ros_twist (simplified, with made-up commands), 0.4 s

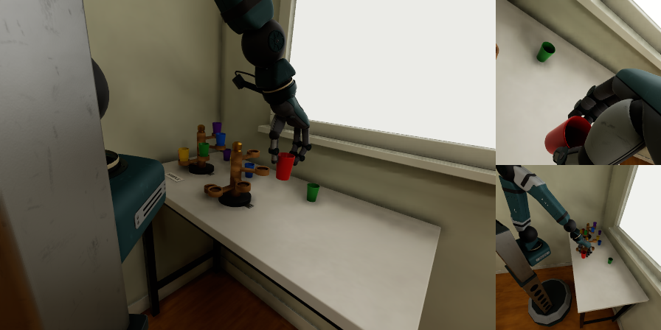R 264 -326 215, -6 10 -99, 49 -86 -12, 33, tips 16 22 124, 21 70 125, 4 71 125. Base. Camera -238 -230 367, 94 -3 -33, -1 -100 6

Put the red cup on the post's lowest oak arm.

twist: {linear: {x: 0.133, y: 0.118, z: 0.122}, angular: {x: 0.01, y: -0.01, z: 0.46}}
gripper: {position: 0.018}
thumb: {thumb_x: 0.000, thumb_y: 0.000, thumb_z: 0.000}
index: {index_x: 0.000, index_y: 0.000, index_z: 0.000}
middle: {middle_x: 0.000, middle_y: 0.000, middle_z: 0.000}
cmd_vel: {linear: {x: 0.000, y: 0.000}, angular: {z: 0.000}}
